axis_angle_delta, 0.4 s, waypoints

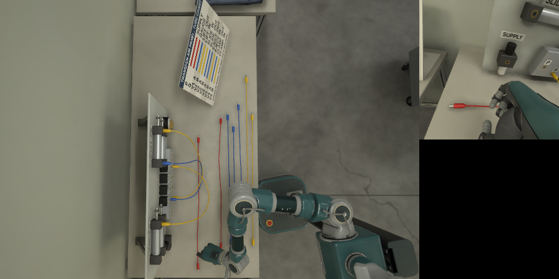R 565 23 72, 19 35 -92, 85 -52 -3, 12, tips 17 28 106, 18 66 108, 7 44 74, -10 40 66, -22 39 60. Camera 467 -436 1320, -1 -7 -100, -98 18 0

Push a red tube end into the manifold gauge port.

position: 4.9 4.6 -2.1; rotation: 0.00 -0.09 1.00 16.1; gripper: 1.3; thumb: 0.0 0.0 0.0; index: 0.0 0.0 0.0; middle: 0.0 0.0 -0.1; ring: 0.0 0.0 0.0; little: 0.0 0.0 0.0
